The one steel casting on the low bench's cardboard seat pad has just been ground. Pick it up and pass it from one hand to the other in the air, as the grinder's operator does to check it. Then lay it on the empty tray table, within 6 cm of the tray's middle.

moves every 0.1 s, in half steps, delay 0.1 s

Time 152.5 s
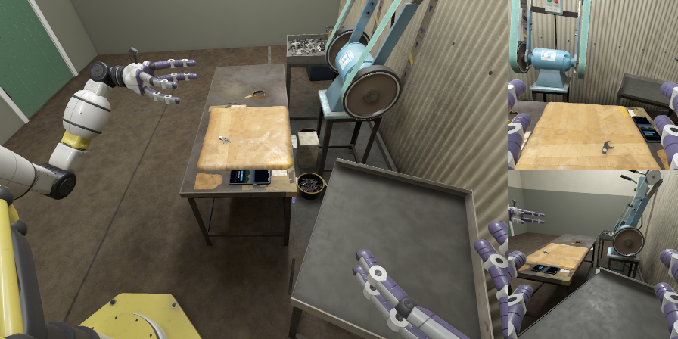C547 R570614300485507599598491515202t529383735i529616735m471616735r471384735e490679196 L419622491599507489490490401201t529617735i529383734m471383734r471617734e288679413

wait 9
Rt500501500i500499500m500499500r500501500 Lt500499500i500501500m500501500r500499500
Rt500512500i500488500m500488500r500512500 L504500498t500488500i500512500m500512500r500488500
L508502496500500503500i500512500m500512500r500488500
Rt500510499i500489499m500489499r500511499 L513504492501502506500t500490500i500511500m500511500r500489500
Rt500506499i500490499m500490499r500510499 L518504488503502507500t500494500i500511500m500511500r500489500
Rt500505500i500489500m500489500r500511500 L526506484505504511500t500495500i500511500m500511500r500489500
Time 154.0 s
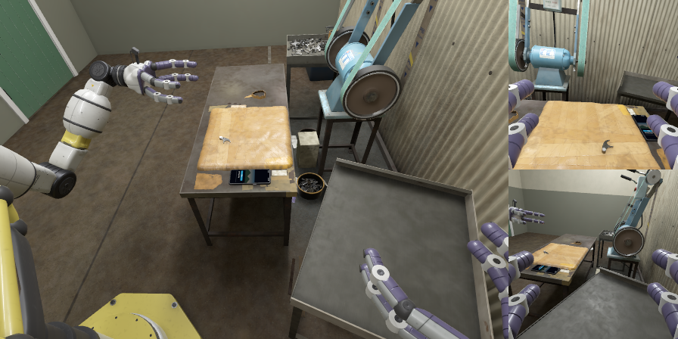C547 R570614300485507599598491515183t529396735i529604735m471604735r471396735e491679196 L421622490599509488489490401183t529605735i529396735m471396735r471604735e288679414

Rt500506500i500488500m500488500r500512500 L530508482505504513500t500494500i500511500m500511500r500489500
Rt500508500i500488500m500488500r500512500 L533510482506506516500t500493500i500511500m500511500r500489500
Rt500508500i500488500m500488500r500512500 L534510480507506517500t500492500i500511500m500511500r500489500
Rt500508500i500488500m500488500r500512500 L533512482508506520500t500492500i500511500m500511500r500489500
Rt500508500i500488500m500488500r500512500 L531514480508506520500t500492500i500511500m500511500r500489500e507472539
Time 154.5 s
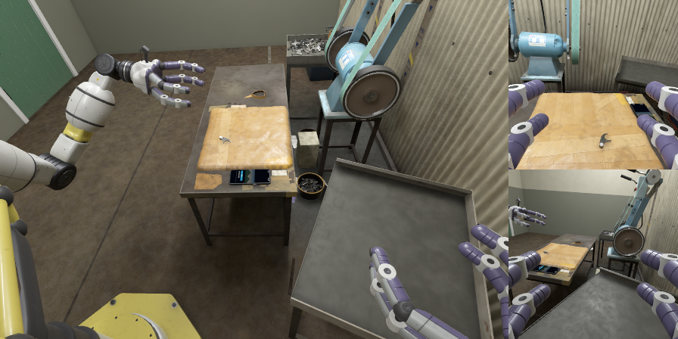C547 R570614300485507599598491515151t529408734i529584734m471584734r471416734e491679196 L430626485596523485486494401152t529593735i529414735m471414735r471586735e287674421

Rt500509500i500488500m500488500r500512500 L530514482506508519500t500491500i500512500m500512500r500488500
Rt500510500i500488500m500488500r500512500 L528516481506508519500t500491500i500512500m500512500r500488500
Rt500510500i500488500m500488500r500512500 L526516484508506520500t500491500i500512500m500512500r500488500
Rt500510500i500488500m500488500r500512500 L525516486508506520500t500491500i500512500m500512500r500488500
Rt500510500i500488500m500488500r500512500 L525518486506508519500t500490500i500512500m500512500r500488500
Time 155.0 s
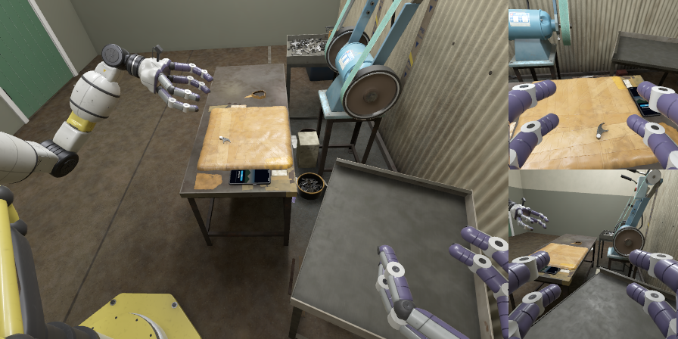C547 R570614300485507599598491515121t529421734i529568734m471568734r471432734e491679196 L436630480590539481481496402124t529580735i529430735m471430735r471570735e289666431

Rt500510500i500488500m500488500r500512500 L524518487507508517500t500490500i500512500m500512500r500488500
Rt500512500i500495500m500495500r500505500 L522518486507506517500t500490500i500512500m500512500r500488500
Rt500512500i500495500m500495500r500505500 L521518488508506520500t500489500i500512496m500512496r500488496
Rt500512500 L521520488508506520500t500488500i500512489m500512489r500488489
Rt500501500i500496500m500496500r500504500 L521522488506506519500t500488500i500511484m500511484r500489484e531474529
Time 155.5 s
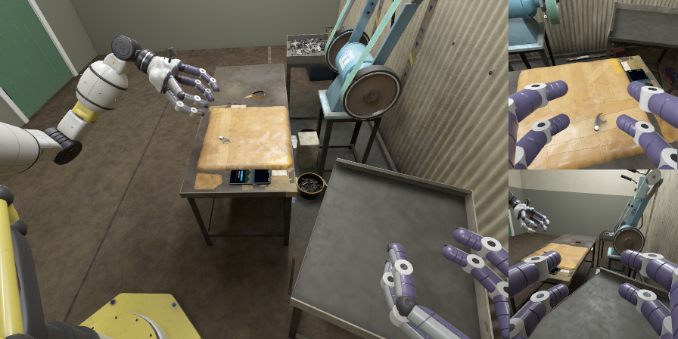C547 R570614300485507599598491515088t529440734i529554734m471554734r471446734e491679196 L443637476580557479475499403086t529562735i529451733m471451733r471549733e293657441

Rt500508498i500484497m500484497r500516497 L519522487506506519500t500488498i500512480m500512480r500488480e533478523
Rt500503500i500496500m500496500r500504500 L521524488508508520500t500487490i500511486m500511486r500489486
Rt500514498i500486497m500486497r500514497 L520524489508508520500t500488484i500509493m500509493r500491493
Rt500501501i500508501m500508501r500492501 L517528490506506519500t500489481i500502498m500502498r500498498
Ri500508501m500508501r500492501 L518528488507506517500t500489485i500503499m500503499r500497499
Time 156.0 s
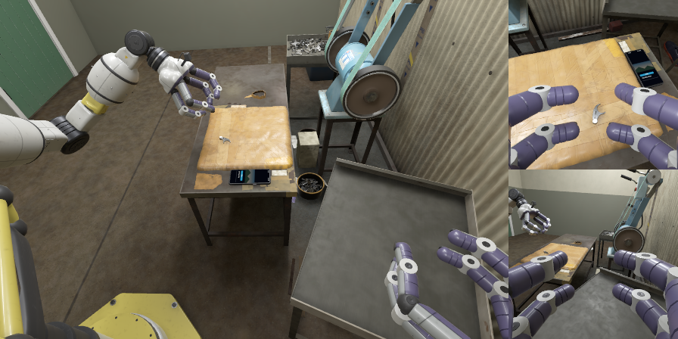C547 R570614300485507599598491515064t529452733i529542733m471542733r471458733e491679196 L447644473567571478469500405047t529542722i529468711m471468711r471532711e302650448

L518528488509506519500t500491492i500502500m500502500
L518530488508506520500t500495499i500501500m500501500r500499500
L517530490506506519500t500502503i500507498m500507498r500493498
L516532492506506519500t500498499i500501500m500501500r500499500
L514534490507506517500i500499500m500499500e540490506
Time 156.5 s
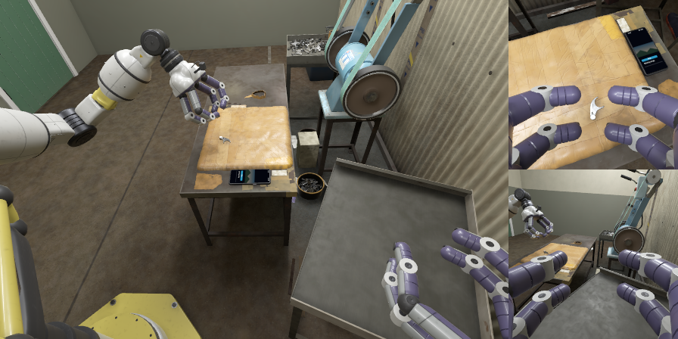C547 R570614300485507599598491515078t529448734i529552734m471552734r471448734e491679196 L451652470553582479463500407035t529533714i529472710m471472710r471528710e311645452

L514536490507506517500i500497501m500497501r500503501
L514538490507504515500
L512534494505504513500
L509532494505502511500
L508530496503502507500
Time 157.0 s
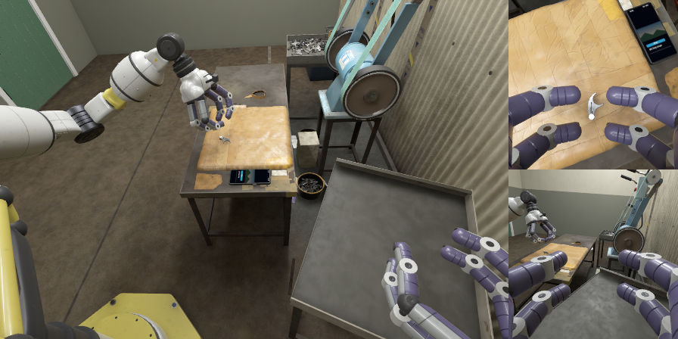C547 R570614300485507599598491515078t529448734i529552734m471552734r471448734e491679196 L454662469540590482459500409033t529530711i529471710m471471710r471529710e320642454

L508526496
L506522499
L504516498
L501510498e500510493
L501506498
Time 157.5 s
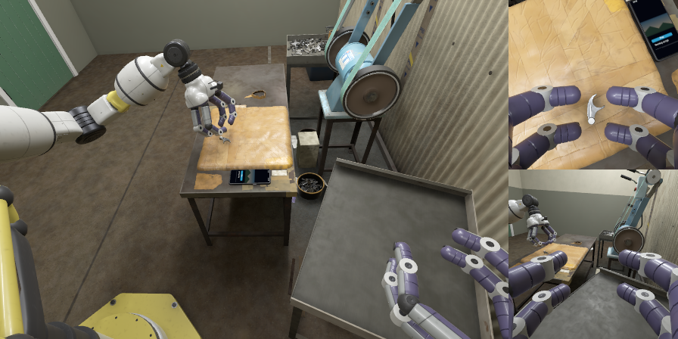C547 R570614300485507599598491515078t529448734i529552734m471552734r471448734e491679196 L455668468538591482458499409033t529530711i529471710m471471710r471529710e322643453

hold
hold
L502506501t500495500i500505500m500505500r500495500
L504514501t500496498i500505498m500505498r500495498
L507524497t500496500i500504500m500504500r500496500
L510530497500498500500t500497499i500506498m500506498r500495498
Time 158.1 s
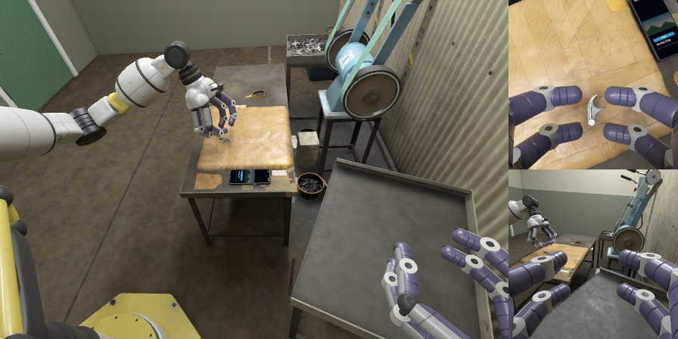C547 R570614300485507599598491515078t529448734i529552734m471552734r471448734e490679196 L456670468538591482458500409026t529526710i529474710m471474710r471526710e322644452

L508534499t500492497i500512495m500512495r500488495
L506534499503498500500t500500499i500502499m500502499r500498499
L503530500t500502502i500496503m500496503r500504503
L503524500r500507504
L502520501i500496502m500496502e499512492
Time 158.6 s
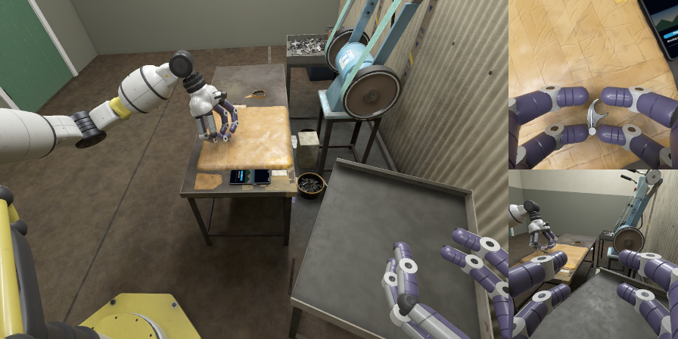C547 R570614300485507599598491515078t529448734i529552734m471552734r471448734e491679196 L458678467538591483459500409018t529523709i529480708m471480708r471521708e321647450

L501516498
L501510498
L500508500
Lm500499501r500501501
hold
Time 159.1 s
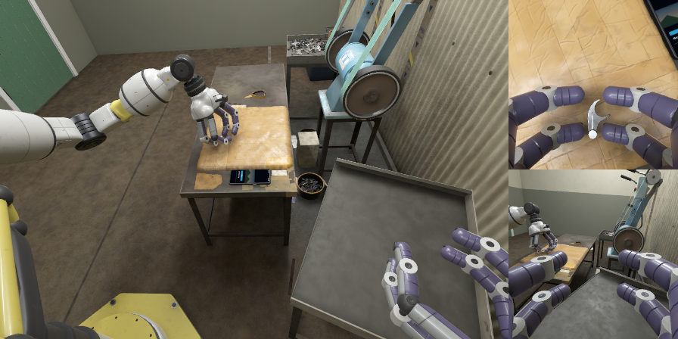C547 R570614300485507599598491515078t529448734i529552734m471552734r471448734e491679196 L458681467538591484459501409023t529524711i529476710m471476710r471524710e321648449

hold
Lr500501502
L500506500498500499500t500495499i500505500m500504501r500497501
L500504497t500495500r500496501
L500502497497500498500t500495500
Lt500497500i500505500m500505500r500496500
L501502498t500497500i500505500m500505500r500496500
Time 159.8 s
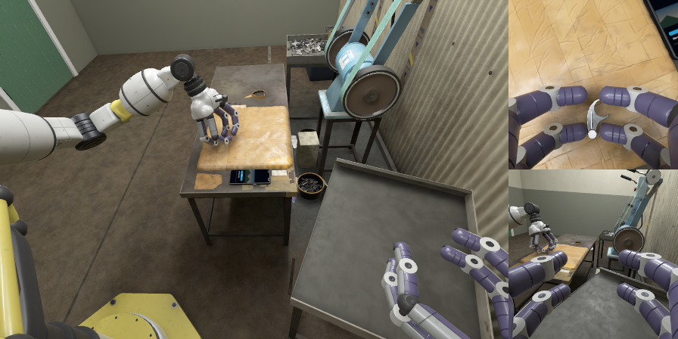C547 R570614300485507599598491515078t529448734i529552734m471552734r471448734e491679196 L458681467538591483460500409015t529520711i529480710m471479710r471522710e321648449

Lt500497500i500505500r500496500
Lt500496500i500505500m500500501r500496501
Lt500496500i500505500r500501500
Lt500496500i500505500m500499500r500501500
Lt500496500i500504500
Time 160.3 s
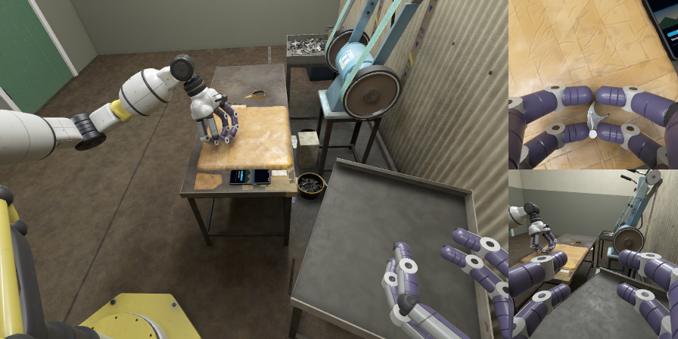C547 R570614300485507599598491515078t529448734i529552734m471552734r471448734e491679196 L458681467539591483460500409001t529514711i529487710m471482711r471518711e321648449

Lt500496500
Lt500499498i500502498m500503499r500497499
Lt500500498r500498499
Lt500499498i500504498m500504499r500497499
Li500503499
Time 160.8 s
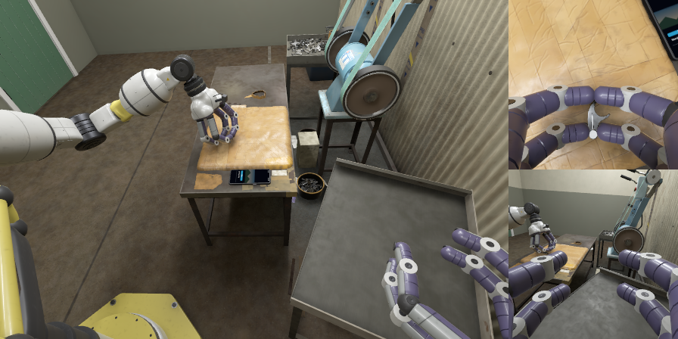C547 R570614300485507599598491515078t529448734i529552734m471552734r471448734e491679196 L458681467539590482460500409000t529512710i529490710m471483710r471518710e321649449

hold
hold
Rt500501500i500499500m500499500r500501500 L500500500
Rt500502500i500496500m500496500r500504500 L501494498
R498500499502500501500t500500501i500499500m500499500r500501500 L502486497
R498500499502500504500 L506468492m500503499r500497499
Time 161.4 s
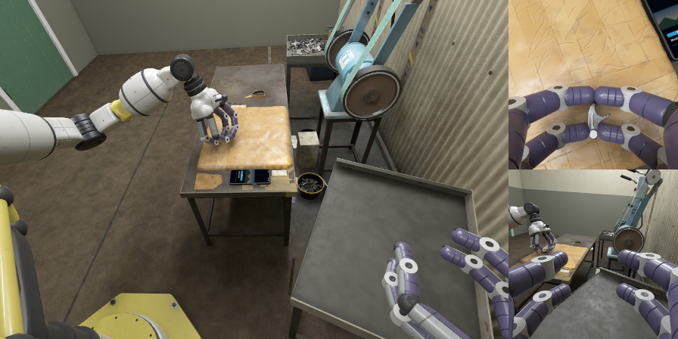C547 R570614300485507599598491515075t529450734i529550734m471550734r471450734e491679196 L458680467539590482460500409000t529512710i529490710m471483710r471518710e321648449

R497500500501500506500 L512454486t500499499i500502499
R496500499503500507500t500500499 L522442472499498502500e539486503
R494500498504500508500t500501499 L533438457495496504500e556486501
R495502497505500511500 L545436444491492506500e562468512
R496502499505500513500 L554436438487488508500e568452519
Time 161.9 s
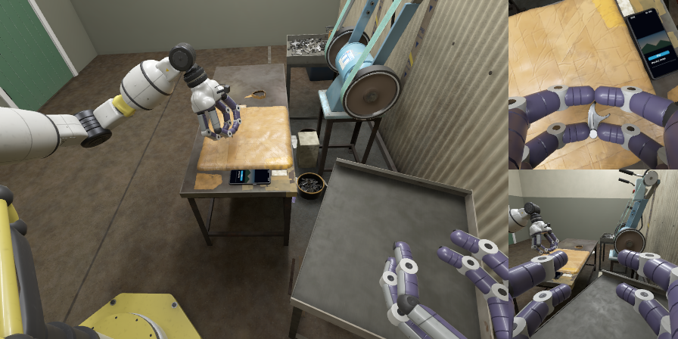C547 R569614300485504599599496515076t529449734i529550734m471550734r471450734e489680197 L464667460539590482462498408000t529513710i529490710m471483710r471518710e328646450

R496502499507502515500 L559436431485486511500e571444521
R495502497508502516500 L560440430482484512500e570442518
R495502497508500516500 L561448428480482511500e566438517
R497500498508500516500 L561450428479482512500e568450504
R496502499507500517500 L562450426477480511500e570452498
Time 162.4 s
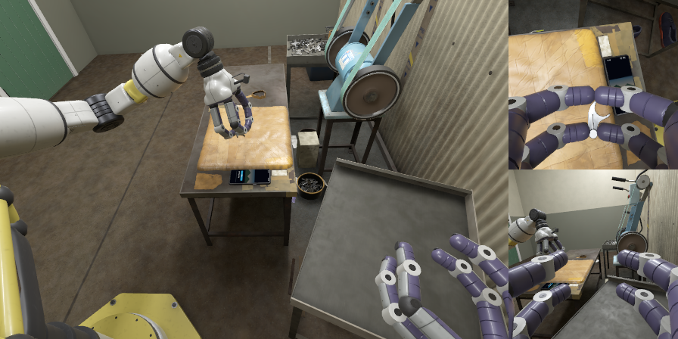C547 R568614299486495599598509515076t529449734i529550734m471550734r471450734e484683199 L479652441532591474478481404000t529513710i529490710m471483711r471518710e345632455

R497504498507502517500 L562458426476478513500e568458494
R494500498508502516500 L562460426475476511500
R496504499507500517500 L562462426475476511500
R497502498507500517500 L560464425476476513500
R497502498508500516500 L559464427476476513500
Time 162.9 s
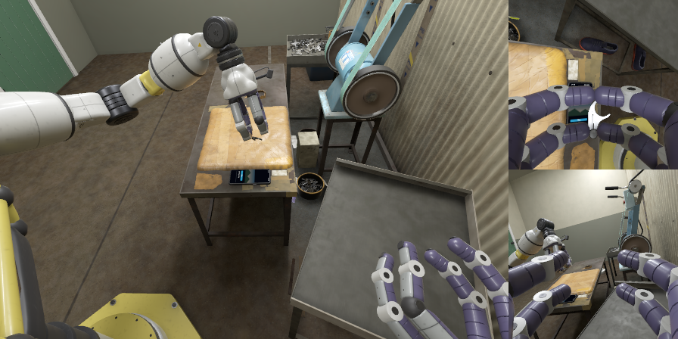C547 R567614299488487598596524515076t529449734i529550734m471550734r471450734e478687202 L495641421528588462502459409000t529513710i529490710m471483711r471518710e365622452

R496502499508502516500 L555470429476476513500t500499500
R497504500509502519500 L557472430476474513500e559500461
R496504499509502519500 L555472429476476513500e556502459
R496504499508500516500 L553474429476476513500t500499499e551502460
R496502499508500516500 L553476429476474513500e545502461
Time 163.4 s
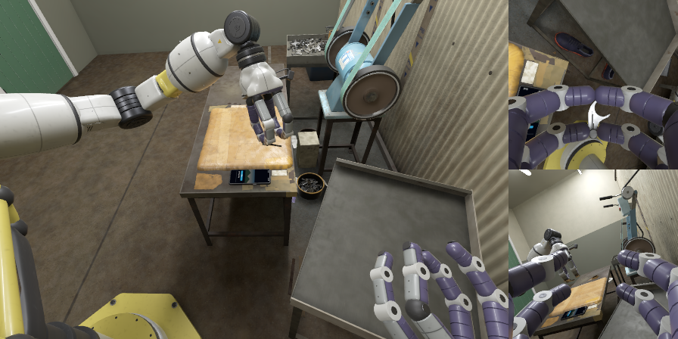C547 R566614299492478597591538516076t529449734i529550734m471550734r471450734e471690205 L509633402525582449528443423000t529513710i529490710m471483711r471518710e382619442

R496502499507500517500 L553476429479474512500e542504461
R494504501507502517500 L552478427479476512500
R496504502508502516500 L552478427477476511500
R494502501508500516500 L552478424476474513500
R494502501509500519500e469508522 L553478422476474513500
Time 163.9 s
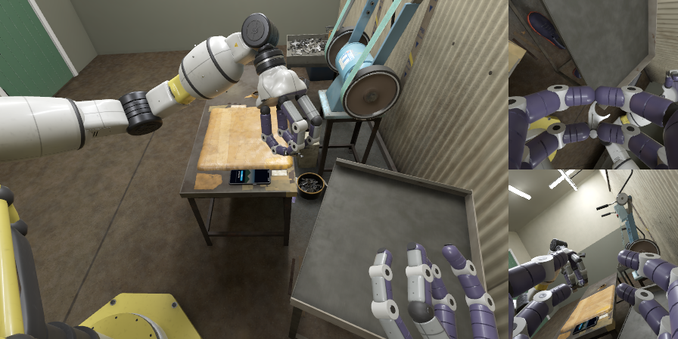C547 R565615299496470595584550519076t529449734i529550734m471550734r471450734e464693208 L523627382527574439552435445000t529513710i529490710m471483711r471518710e395619431

R494502501509502519500 L553478418476474513500
R495502504508502516500 L553478418477474511500e530518450
R495502504508500516500 L554478413477474511500e530522448
R495502504508500516500 L555480412477476511500
R494500505507500515500 L554482413479476509500
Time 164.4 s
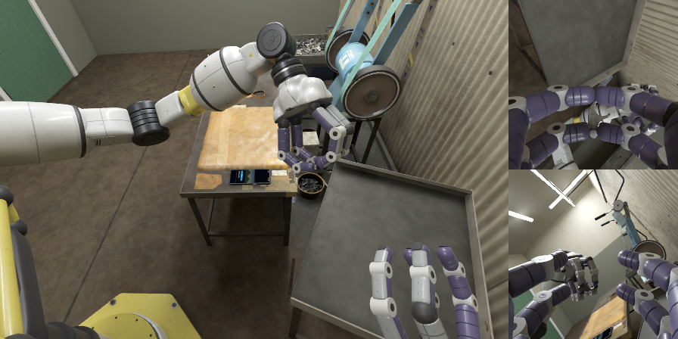C547 R564615299502463593575562523076t529449734i529550734m471550734r471450734e456695213 L537620360532565431571435473000t529513710i529490710m471483711r471518710e405620418

R497500505505502513500 L554482411480478508500
R497500505506502512500 L552482409481478509500e527516445
R497502505505500511500 L553484408481480509500e527514441
R499502504505500511500 L549488414485482507500e523512447
R498498506504500508500 L544488421488484504500e519510452
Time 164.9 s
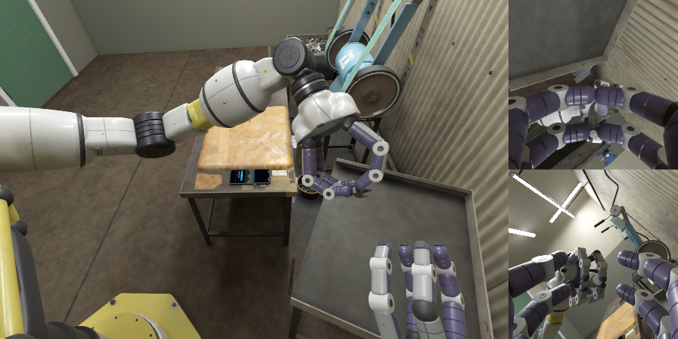C547 R564615300507459591569568525076t529449734i529550734m471550734r471450734e450697216 L550616339538557427580441495000t529513710i529490710m471483711r471518710e414621404

R498498506504500505500 L534494436492488501500
R499498504502500504500 L525498447493490500500
R499498504 L514500466496494499500
R499498504 L506502477497496498500
L503502492
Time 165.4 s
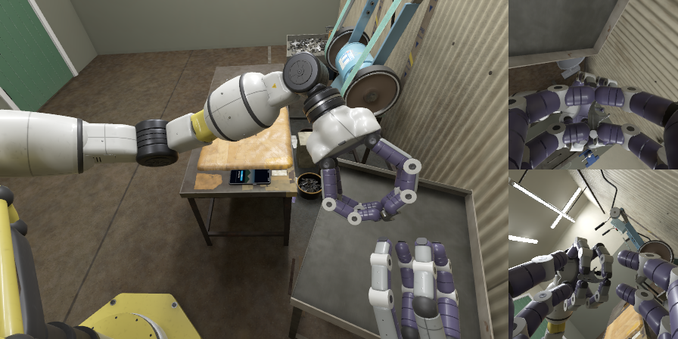C547 R563614302509457590565571527076t529449734i529550734m471550734r471450734e448697218 L559614322542553426583444507000t529513710i529490710m471483711r471518710e418622394

hold
L500500500
L500500500500500500500
hold
hold
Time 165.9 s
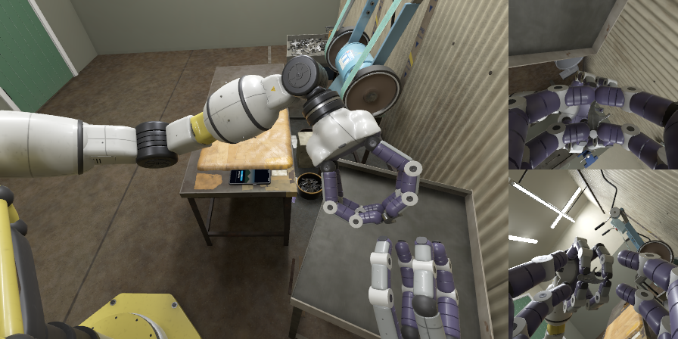C547 R563614302509457590565571527076t529449734i529550734m471550734r471450734e448697218 L559615321543552427582444508000t529513710i529490710m471483711r471518710e418623394

hold
R500496507
R500492514t500506499i500491499m500491499r500509499
R501486526498502499500t500504500i500497500m500497500r500503500
R501484533t500508499i500488498m500488498r500512498
R501482533t500499501i500500501m500500501r500500501
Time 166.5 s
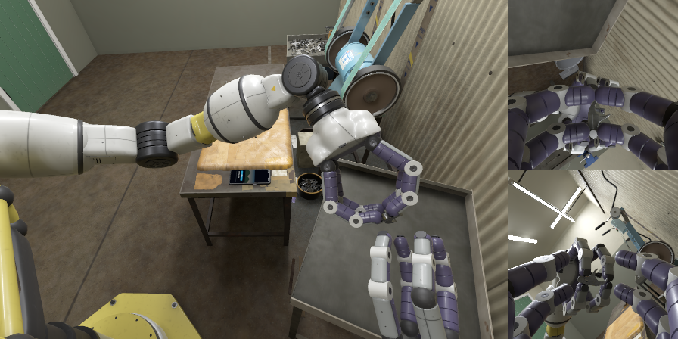C547 R563613304509457590565571527069t529452734i529547734m471547734r471453734e449696220 L559615321543552426582444508000t529513710i529490710m471483711r471518710e418623394

R501484530t500499501i500502501m500502501r500498501
R501488523
R502490518
R502494511
R501498508e499498512
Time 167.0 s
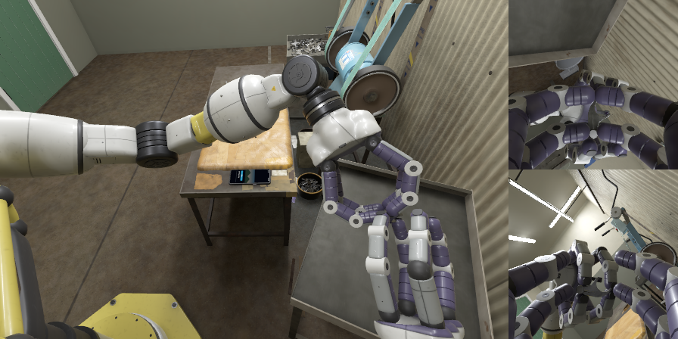C547 R564609312509458590566571526067t529453735i529546735m471546735r471454735e451696223 L559615321543552426582444508000t529513710i529490710m471483711r471518710e418623394

hold
hold
hold
hold
Rt500506500i500495500m500495500r500505500
R501498498501500498500 Lt500498500
